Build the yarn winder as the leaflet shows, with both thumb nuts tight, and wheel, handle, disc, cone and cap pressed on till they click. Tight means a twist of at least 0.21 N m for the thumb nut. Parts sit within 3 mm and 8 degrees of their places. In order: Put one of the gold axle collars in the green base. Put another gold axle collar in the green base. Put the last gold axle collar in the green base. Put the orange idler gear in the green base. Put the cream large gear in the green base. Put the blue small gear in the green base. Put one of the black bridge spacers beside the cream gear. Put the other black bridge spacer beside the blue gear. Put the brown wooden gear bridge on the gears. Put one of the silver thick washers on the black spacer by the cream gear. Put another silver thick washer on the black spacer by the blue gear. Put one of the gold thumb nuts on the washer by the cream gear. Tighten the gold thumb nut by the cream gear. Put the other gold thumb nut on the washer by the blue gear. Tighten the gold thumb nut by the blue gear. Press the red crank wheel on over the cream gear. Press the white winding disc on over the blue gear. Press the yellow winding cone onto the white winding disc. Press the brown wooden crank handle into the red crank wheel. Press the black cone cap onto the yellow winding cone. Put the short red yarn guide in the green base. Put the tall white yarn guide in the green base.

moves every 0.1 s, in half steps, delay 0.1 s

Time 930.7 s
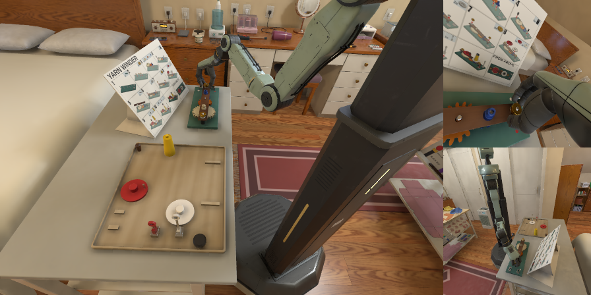C544 R490636511500600501417500556033t520530648i531582650m508582649r487548580e560599426

R503500503497430500500m500501500
R503500503497428500500t500503500i499497500m500497500
R500500503497424500500t500505499i499498500m500499500
R502498501498424499500t500501500i499500500m500500501
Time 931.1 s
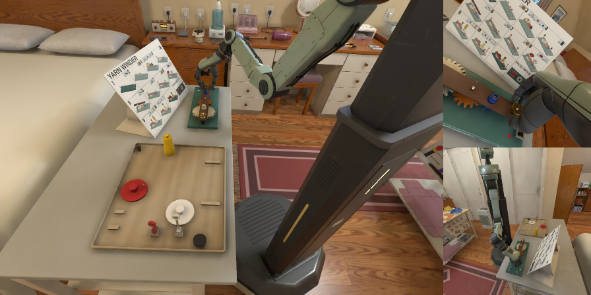C544 R491636511500600501400500506032t520530649i531582650m508582649r487548580e557593438

R503498503498428499500t500502500i500498500m500498500
R502498501497430500500t500502500i500496500m500496500
R502496501497440500500t500503500m500495500
R500498500498490499500t500503500i500496500m500495500
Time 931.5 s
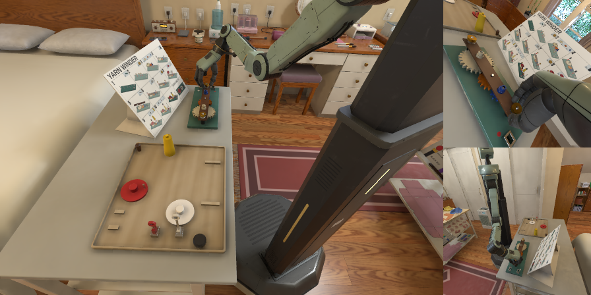C544 R491636512500600501413500451026t520534648i530579650m508579650r487548580e551581453

R500498500498544499500t500503500i500496500m500501500
R501500496500568500500t500498500i500496500
R500500497500576500500t501509498i500497499m500494498r500500499
R498500499500580500500t502520494i499492497m499486495r500500496
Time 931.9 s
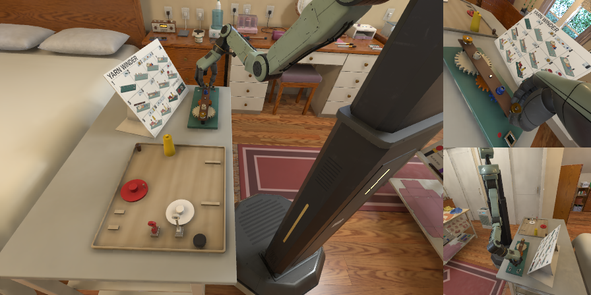C544 R491636512500600500405500468023t520535648i531575650m508579650r487548580e553585449

R497500500502578501500t503530489i498487495m499483493
R497500500502574501500r500500496
R498498499502572501500t502529489i498487495m500485494r500500497
R497498500502568501500r500500497
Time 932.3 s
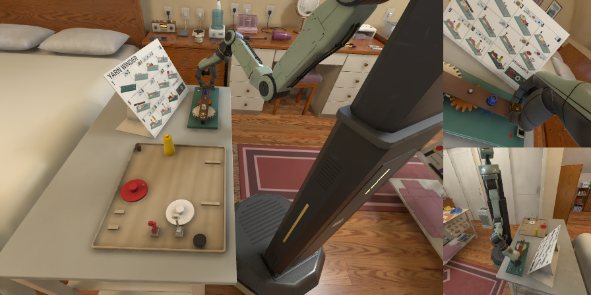C544 R491636511500600499404500527018t520538648i531573649m508576649r487548576e559595433

R497498500500566500500t502528490r500500497
R497498500501566498500i497488496m499484494r500501497
R497498500501564498500
R497498500500564500500r500501497
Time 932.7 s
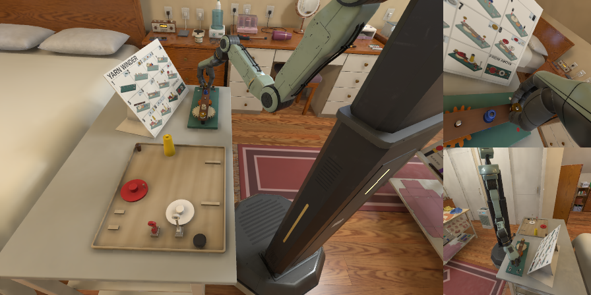C544 R490636511500600500430500571018t520538648i531572649m509577650r487549572e559600423

R497500503500564500500
R497500503501564498500
R500498503501562498500t505527490i498490496m499484493r500501498
R500498503500540500500
